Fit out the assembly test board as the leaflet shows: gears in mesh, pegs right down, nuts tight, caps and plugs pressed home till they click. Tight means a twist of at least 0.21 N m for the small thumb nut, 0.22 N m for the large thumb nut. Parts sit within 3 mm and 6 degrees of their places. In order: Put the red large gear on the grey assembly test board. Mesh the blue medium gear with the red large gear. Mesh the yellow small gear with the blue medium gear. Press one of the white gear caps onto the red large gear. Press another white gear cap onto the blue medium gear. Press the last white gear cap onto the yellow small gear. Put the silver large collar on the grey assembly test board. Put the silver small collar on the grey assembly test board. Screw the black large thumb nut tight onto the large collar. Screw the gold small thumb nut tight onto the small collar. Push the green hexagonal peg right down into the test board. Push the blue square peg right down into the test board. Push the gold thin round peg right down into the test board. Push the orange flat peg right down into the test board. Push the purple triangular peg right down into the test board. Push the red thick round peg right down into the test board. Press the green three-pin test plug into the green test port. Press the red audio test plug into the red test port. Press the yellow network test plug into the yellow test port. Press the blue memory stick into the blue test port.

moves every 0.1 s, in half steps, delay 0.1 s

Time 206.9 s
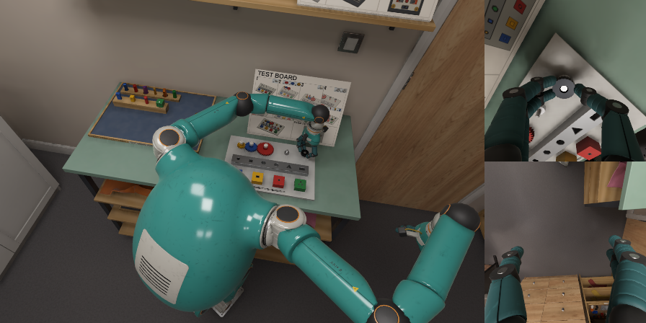C553 R628703324500600500518500598126t500425646i512574647m488574647e576659273 L579745452501600502538501407025t500521645i512479646m488478646e505687461

L497500501500606500500
L496500503500606500500
L496500503500606500500
L496500503500606500500
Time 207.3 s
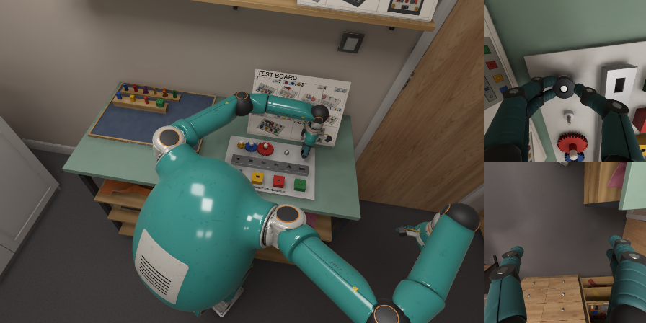C553 R628703324500600500518500598126t500425646i512574647m488574647e576659273 L579745452500600501458501409025t500521645i512479646m488478646e505687461

L499500502502606501500
L499500502501604503500
L498500504499604502500
L499500502500582500500
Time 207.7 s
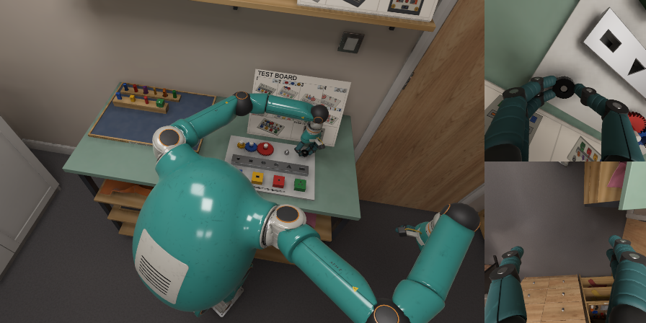C553 R628703324500600500518500598126t500425646i512574647m488574647e576659273 L579745452500600502406501467025t500521645i512479646m488478646e505687462

L499500502500540500500
hold
hold
Lt500481492i500516494m500515495
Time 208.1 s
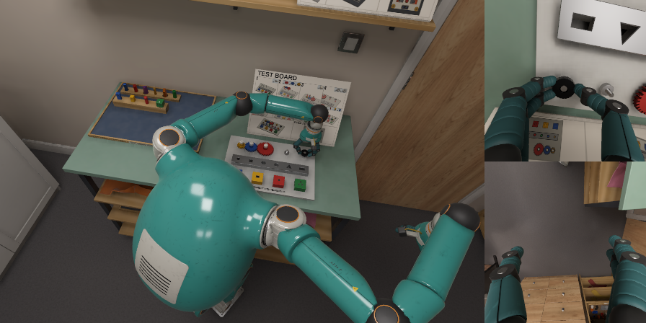C553 R628703324500600500518500598126t500425646i512574647m488574647e576659273 L579745453500600501400500504025t500521645i512479646m488478646e504687462

L500500500500496500500t500493498i500506499m500505499
L500500500500492500500t500501500i500499500m500499500
L499500502500486500500t500502500i500498500m500498500
L499500502500470500500t500503500i500497500m500497500
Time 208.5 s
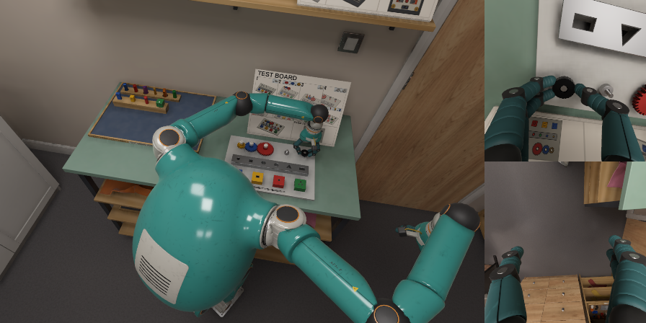C553 R628703324500600500518500598126t500425646i512574647m488574647e576659273 L579745452500600501400500501028t500522645i512478647m488477646e504687462

L500500500500450500500t500503500i500497500m500497500
L501500498500422500500
L499500497498402499500m500499500
L501500498498394499500t500502500i500499500
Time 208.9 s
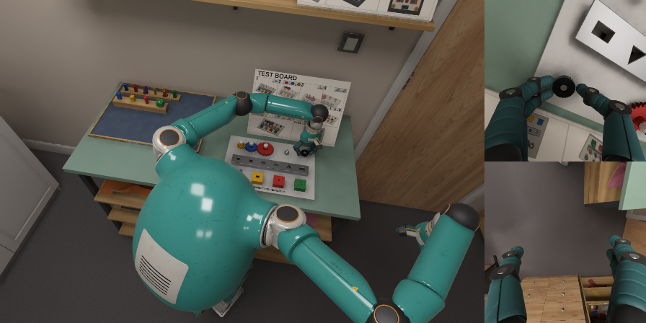C553 R628703324500600500518500598126t500425646i512574647m488574647e576659273 L578745453500600501407500463035t500526645i512474647m488474646e504687462

L500500500500392500500i500499500
L501500498500392500500
L503500499500394500500t500501500m500499500
L502500501500392500500
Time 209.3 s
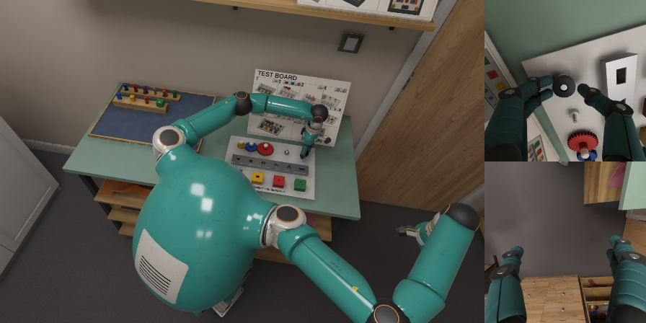C553 R628703324500600500518500598126t500425646i512574647m488574647e576659273 L579745452500600501463501407037t500528645i512473647m488473647e504687462

L500500500500392500500
L500500500500392500500
L502500501500392500500
L502500501500392500500
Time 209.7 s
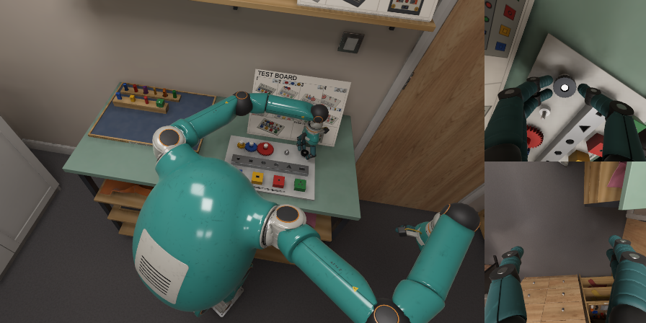C553 R628703324500600500518500598126t500425646i512574647m488574647e576659273 L579745452500600501543500410038t500528645i512473647m488473647e504687462

L502500501500392500500
L500500500500392500500
L499500502500392500500
L499500502500392500500
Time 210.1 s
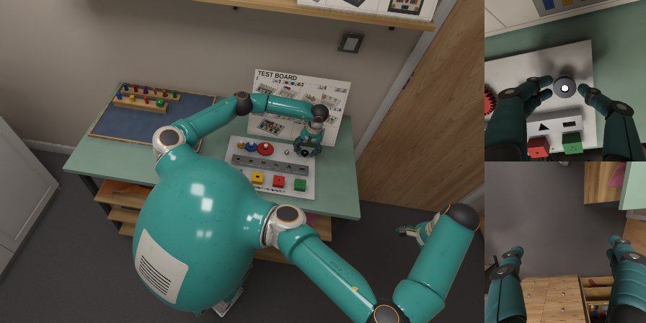C553 R628703324500600500518500598126t500425646i512574647m488574647e576659273 L579745452501600501595500470038t500528645i512473647m488473647e505687461

L499500502500392500500
L499500502500392500500
L499500502500392500500
L500500500500392500500
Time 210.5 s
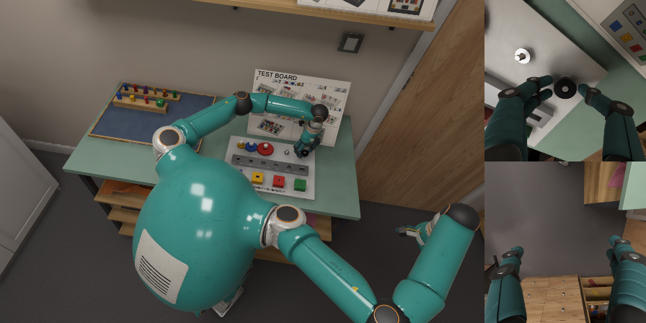C553 R628703324500600500518500598126t500425646i512574647m488574647e576659273 L579745453501600501586499551038t500528645i512473647m488473647e504687462

L500500500500392500500
L500500500498392499500
L498500499498394499500
L498500499499392502500
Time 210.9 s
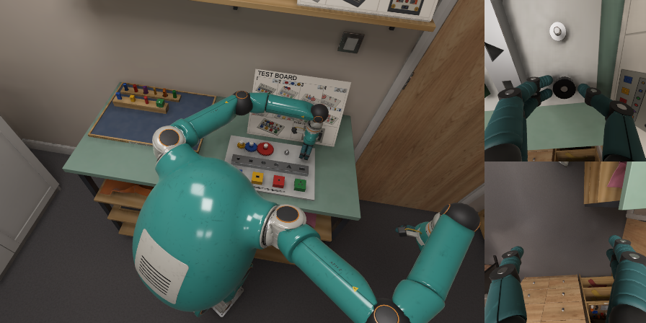C553 R628703324500600500518500598126t500425646i512574647m488574647e576659273 L579745453501600501521499598038t500528645i512473647m488473647e504687462

L498500499499392502500
L498500499500392500500
L500500500500396500500e499506502
L500500500500418500500
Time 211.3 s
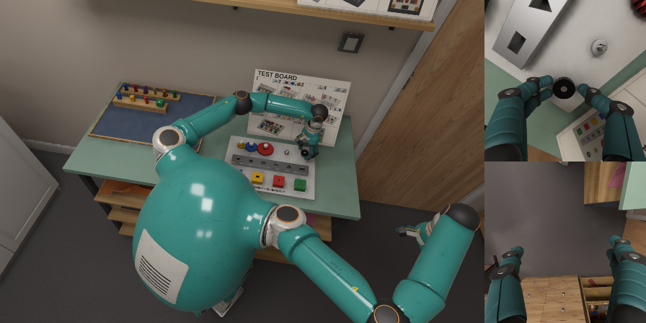C553 R628703324500600500518500598126t500425646i512574647m488574647e576659273 L578745453500600501443499582038t500528645i512473647m488472647e504686462

L498500499500440500500
L500498500500462500500
L500500500500480500500
L500500500500492500500
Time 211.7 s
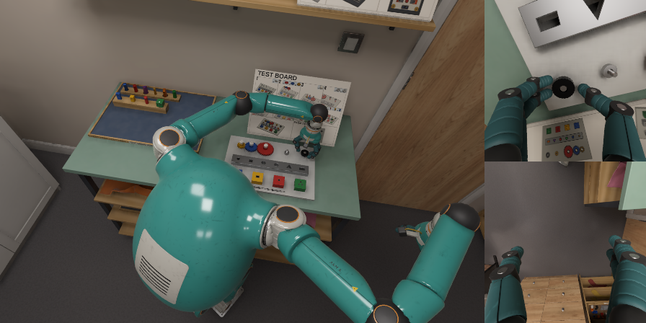C553 R628703324500600500518500598126t500425646i512574647m488574647e576660273 L578745453500600501411500546038t500528645i512473647m488472647e504687462

hold
hold
Lt500496500i500506500m500505500
hold
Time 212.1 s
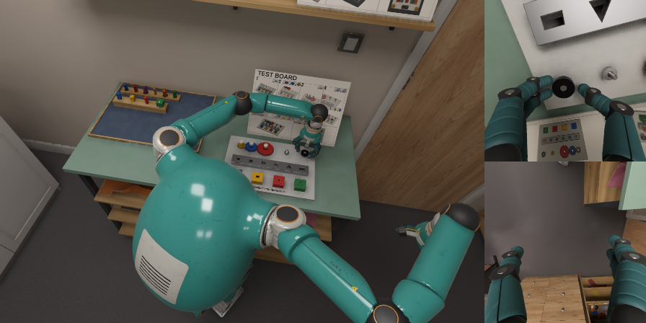C553 R628703324500600500518500598126t500425646i512574647m488574647e576660273 L578745453500600501409500542038t500528645i512473647m488473647e504687462

Lt500496500i500506500m500505500
Lt500496500i500500499m500501500
Lt500496500
Lt500496499i500506498m500504499
Lt500488495i500515496m500512496
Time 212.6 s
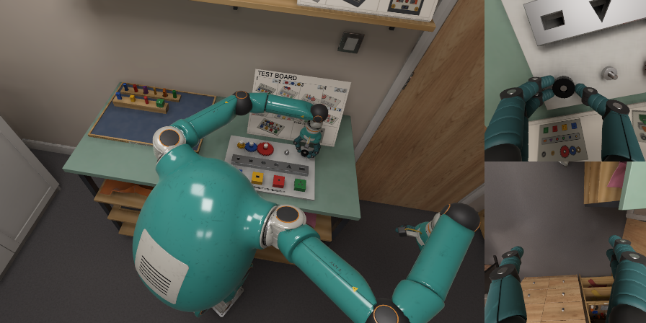C553 R628703324500600500518500598126t500425646i512574647m488574647e576660273 L578745453500600501409500542030t500523645i512476647m488476647e504687462

Lt500483493i500518495m500517495
L500500500500512500500
L499500502500534500500
L499500502500562500500
L499500502500588500500t500482493i500516495m500515495
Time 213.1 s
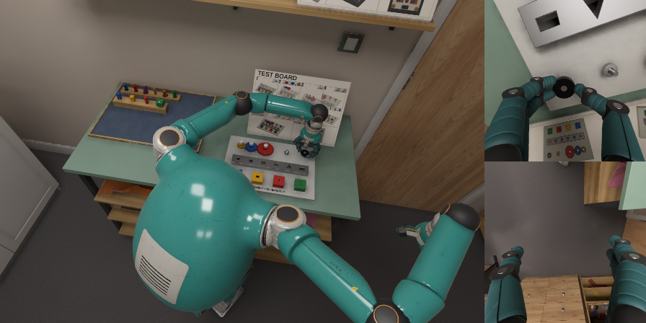C553 R628703324500600500518500598126t500425646i512574647m488574647e576660273 L579745453500600501415500553026t500522645i512479646m488478646e504687462

L499500502500600500500t500480492i500518494m500517494
L499500502500606500500t500477490i500520493m500519493
L500500500502606501500t500476489i500521492m500520492
L500500500502606501500
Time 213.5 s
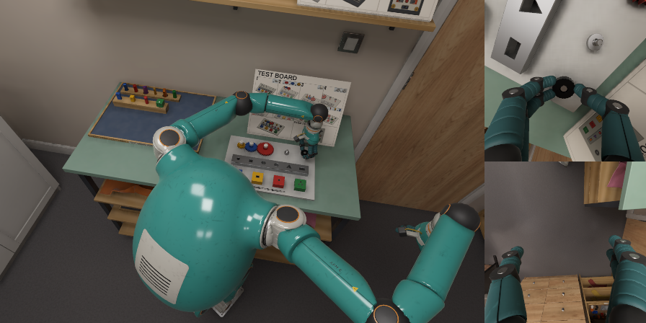C553 R628703324500600500518500598126t500425646i512574647m488574647e576660273 L579745453501600500472500596026t500521645i512479646m488478646e504687462

L500500500500606500500m500520493
L500500500500608500500
L500500500500606500500
L500500500500606500500
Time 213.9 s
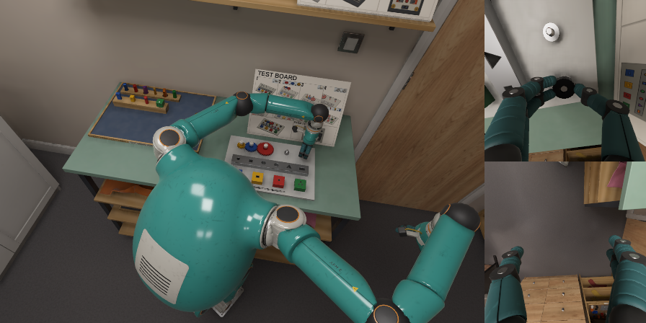C553 R628703324500600500518500598126t500425646i512574647m488574647e576660273 L579745453500600501551499586026t500522645i512479646m488478646e505687462

L498500499500608500500
L498500499500606500500
L498500499500604500500
L498500499500606500500
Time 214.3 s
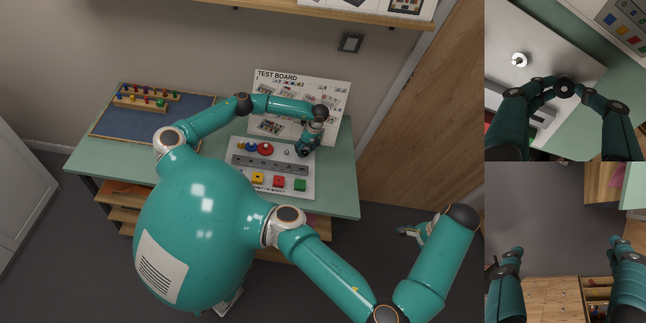C553 R628703324500600500518500598126t500425646i512574647m488574647e576660273 L579745453500600501599500513026t500522645i512479646m488479646e505688461

L498500499500608500500
L498500499500606500500
L497500501500606500500
L497500501500606500500
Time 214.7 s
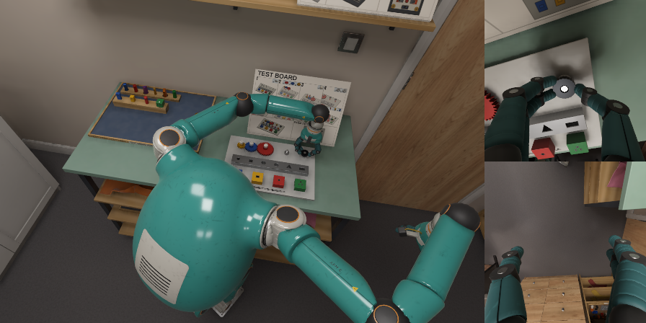C553 R628703324500600500518500598126t500425646i512574647m488574647e576660273 L579745453500600501584500445026t500522645i512479646m488479646e505688461

L497500501500606500500
L497500501500606500500
L497500501500606500500
L497500501500606500500
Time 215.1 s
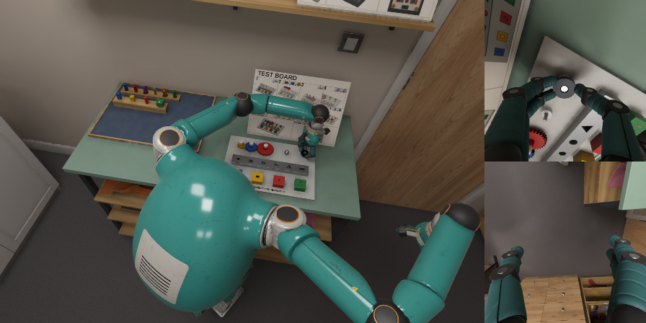C553 R628703324500600500518500598126t500425646i512574647m488574647e576660273 L579745452500600501518501402026t500522645i512479646m488479646e505688461

L497500501500606500500
L497500501500606500500
L497500501500606500500
L497500501500608500500
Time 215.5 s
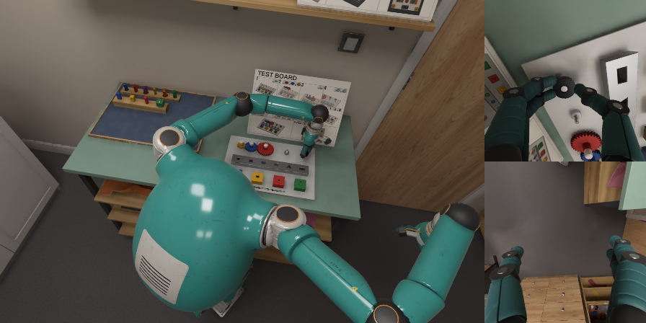C553 R628703324500600500518500598126t500425646i512574647m488574647e576660273 L579745452500600501442501419026t500522645i512479646m488479646e505688462

L497500501500608500500
L497500501500606500500
L497500501499582502500
L499500502499538502500
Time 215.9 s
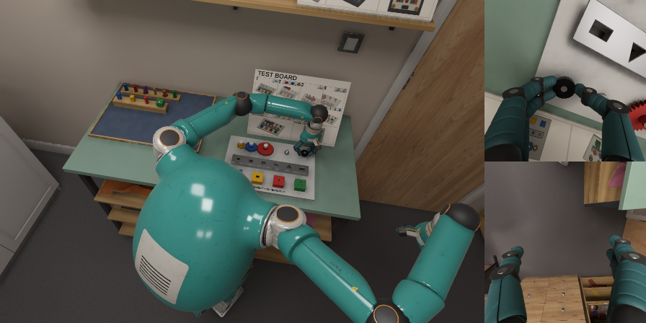C553 R628703324500600500518500598126t500425646i512574647m488574647e576660273 L579745452501600501400501494026t500522644i512479646m488479646e504688462

L499500502500510500500
hold
hold
Lt500487495i500510497m500510497
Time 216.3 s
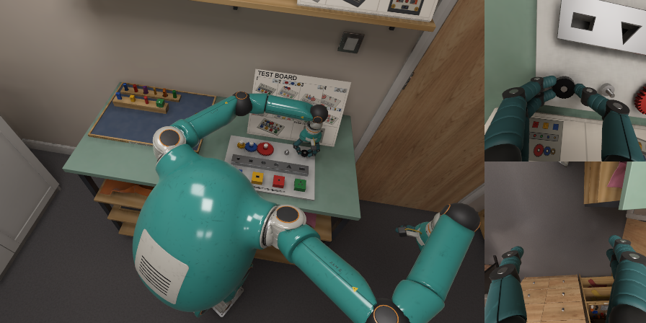C553 R628703324500600500518500598126t500425646i512574647m488574647e576660273 L579745453501600501400501505026t500522644i512479646m488479646e504688462

L497500501500496500500t500501500i500501500m500501500
L497500501500492500500t500502500i500499500m500499500
L500500500499486502500t500503500i500498500m500498500
L500500500499468502500t500503500i500497500m500497500
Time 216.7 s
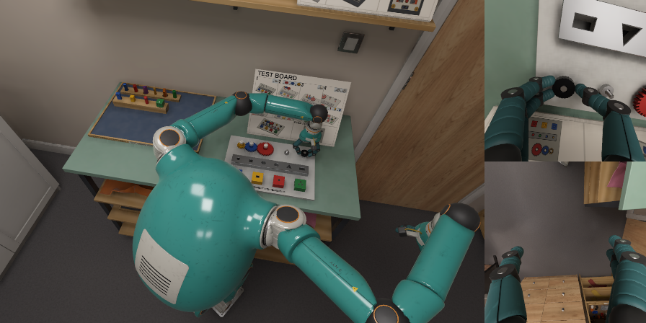C553 R628703324500600500518500598126t500425646i512574647m488574647e576660273 L578745453501600501400501501030t500524645i512477647m488476647e504688463

L500500500500448500500
L500500500500424500500t500501500
L500500500500404500500i500499500
L501500498500394500500t500501501i500499500m500499500
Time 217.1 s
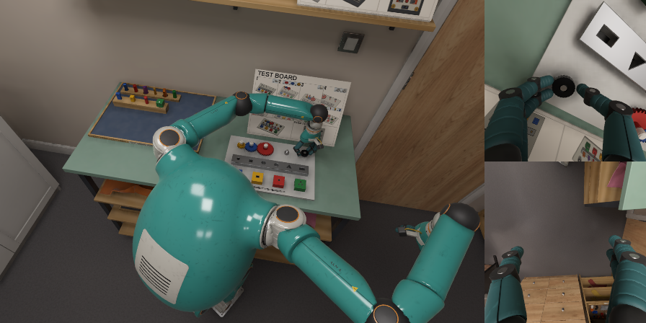C553 R628703324500600500518500598126t500425646i512574647m488574647e576660273 L578745453500600501411500455035t500526645i512474647m488474647e504688462

L501500498500392500500
L501500498500392500500t500502501i500499500
L503500499500392500500t500501500
L502500501500392500500t500501500
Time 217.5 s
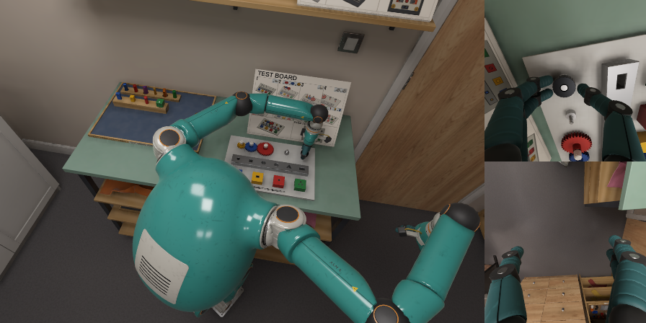C553 R628703324500600500518500598126t500425646i512574647m488574647e576660273 L579745452500600501472501404037t500528646i512473647m488473647e504688462

L500500500500390500500
L500500500500392500500
L502500501500392500500
L502500501500392500500
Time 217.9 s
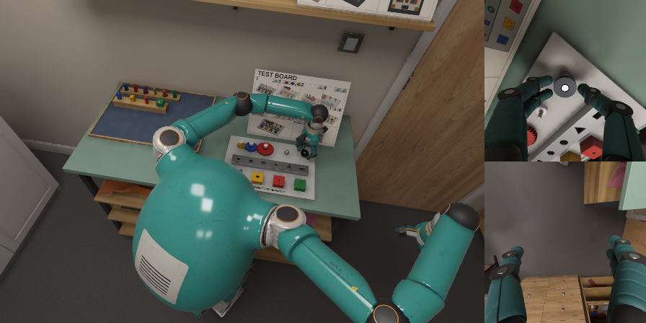C553 R628703324500600500518500598126t500425646i512574647m488574647e576660273 L579745452500600501552500415038t500528646i512473647m488473647e504688462

L500500500500392500500
L499500502500392500500
L501500503500394500500
L500500500499392502500
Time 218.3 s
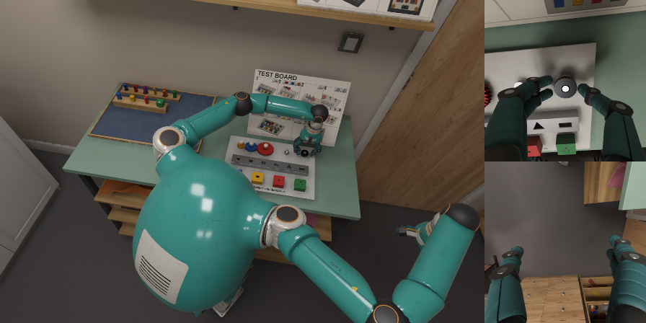C553 R628703324500600500518500598126t500425646i512574647m488574647e576660273 L579745453501600501598500480038t500528646i512473647m488473647e505687462

L500500500499392502500
L499500502500392500500
L499500502500392500500
L499500502500392500500
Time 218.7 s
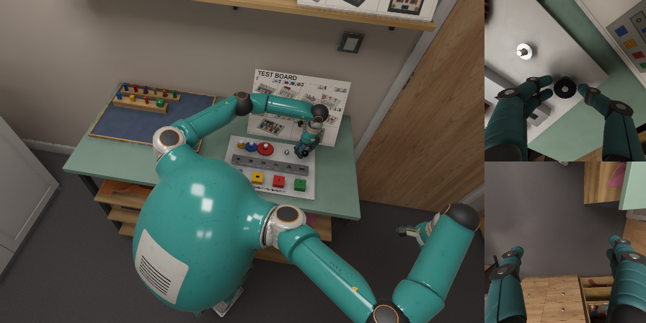C553 R628703324500600500518500598126t500425646i512574647m488574647e576660273 L579745453500600501581499559038t500528646i512473647m488473647e505687462

L500500500500392500500
L498500499500392500500
L498500499499392502500
L498500499499392502500
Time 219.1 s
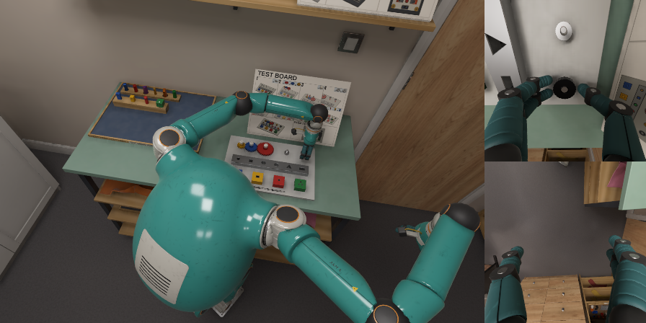C553 R628703324500600500518500598126t500425646i512574647m488574647e576660273 L579745453501600501512499599038t500528646i512473647m488473647e504687462

L498500499500392500500
L500500500500392500500
L500500500500396500500
L500500500500416500500
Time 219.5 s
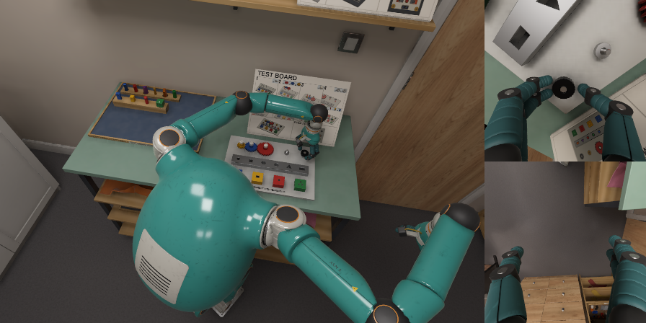C553 R628703324500600500518500598126t500425646i512574647m488574647e576660273 L578745453500600501436500576038t500528646i512473647m488473647e504687462

L500500500500440500500
L500500500500462500500
L501500498500480500500
hold
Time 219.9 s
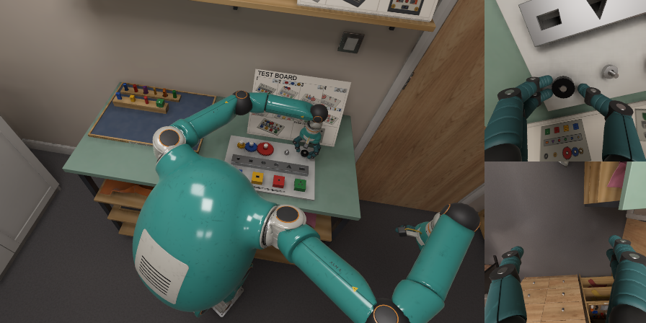C553 R628703324500600500518500598126t500425646i512574647m488574647e576660273 L578745453500600501410500544038t500528646i512473647m488473647e504687462

L500500500
L500500500500500500500
hold
Lt500496500i500505500m500504500
Lt500495500m500505500
Lt500495500i500505500m500505500
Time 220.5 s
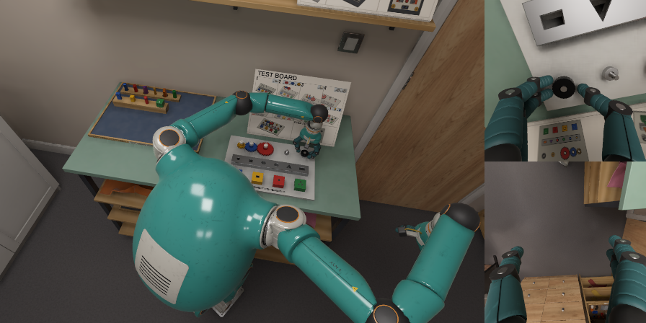C553 R628703324500600500518500598126t500425646i512574647m488574647e576660273 L578745453500600501410500543034t500526646i512475647m488475647e504687462

Lt500495500i500501500m500502500
Lt500495499i500504499m500504499
Lt500485494i500512496m500512496
Lt500477490i500520493m500519493
Lt500475488i500521492m500521492
L499498502500504500500t500475488i500521492m500522492
L499498502500522500500t500475489
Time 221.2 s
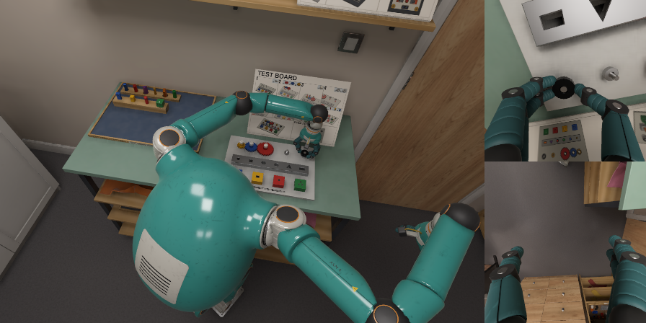C553 R628703324500600500518500598126t500425646i512574647m488574647e576660273 L578745453500600501410500543026t500521645i512478646m488477646e504687462

L500498500500546500500
L500498500500574500500
L499498502500596500500
L500500500500604500500
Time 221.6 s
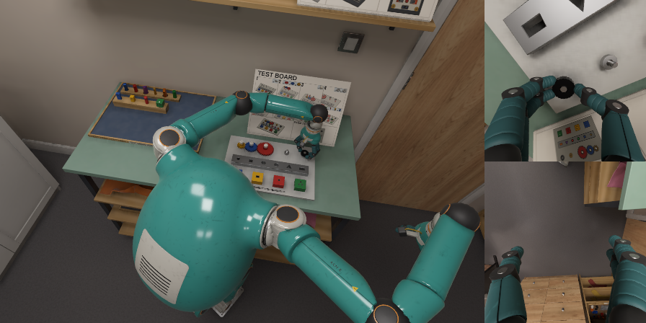C553 R628703324500600500518500598126t500425646i512574647m488574647e576660273 L579745453500600501430500571026t500521645i512478646m488478646e504687462

L500500500500606500500
L500498500500606500500
L500498500500606500500
L500498500500606500500
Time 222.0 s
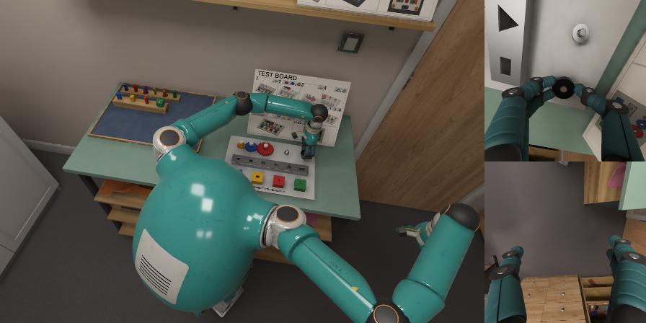C553 R628703324500600500518500598126t500425646i512574647m488574647e576660273 L579745453500600500502500600026t500521645i512478646m488478646e504687462

L498498499500606500500
L498500499500606500500
L498500499502606501500
L498498499501606498500
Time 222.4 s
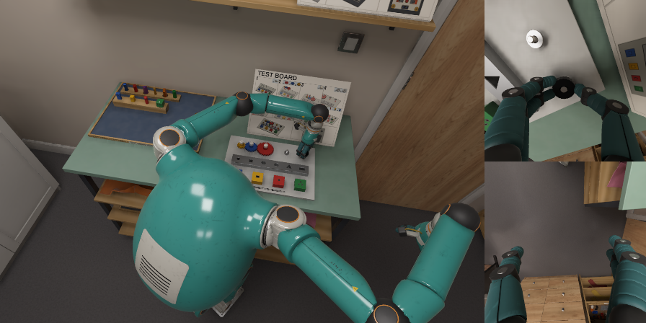C553 R628703324500600500518500598126t500425646i512574647m488574647e576660273 L579746453500600500574500567026t500522645i512479646m488478646e505688461

L498498499500606500500
L497500501500606500500
L497500501500606500500
L497498501500606500500
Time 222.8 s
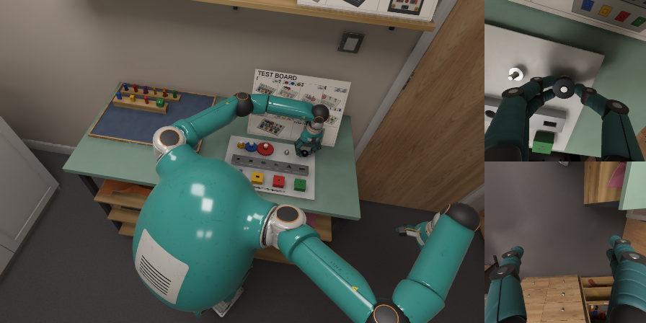C553 R628703324500600500518500598126t500425646i512574647m488574647e576660273 L579746453500600500600500493026t500522645i512479646m488478646e505688461

L497498501500606500500
L497500501501604498500
L497500501501606498500
L497498501500606500500
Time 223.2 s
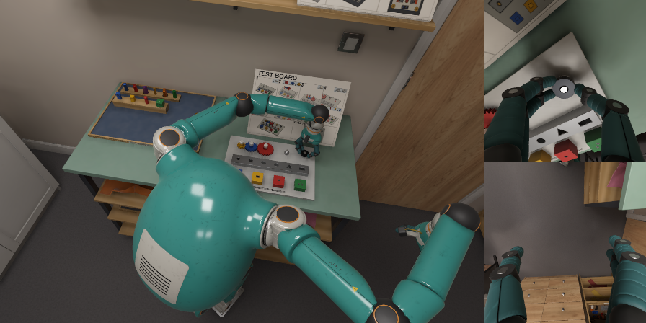C553 R628703324500600500518500598126t500425646i512574647m488574647e576660273 L579746452500600500564500423026t500522645i512479646m488478646e505688461

L497498501500606500500
L497500501500606500500
L497500501500606500500
L497498501500606500500
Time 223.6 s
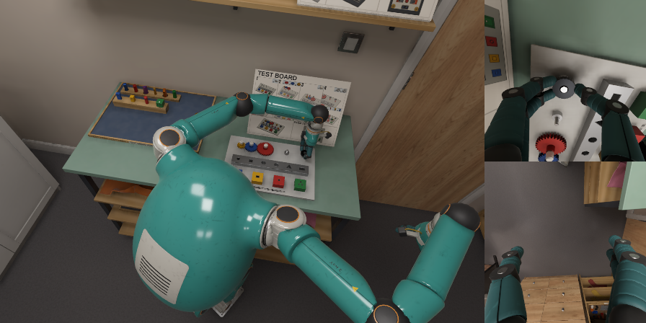C553 R628703324500600500518500598126t500425646i512574647m488574647e576660273 L579746452500600500488500401026t500522645i512479646m488478646e505688461

L497498501500606500500
L497500501500608500500
L499498502500606500500
L499498502500606500500
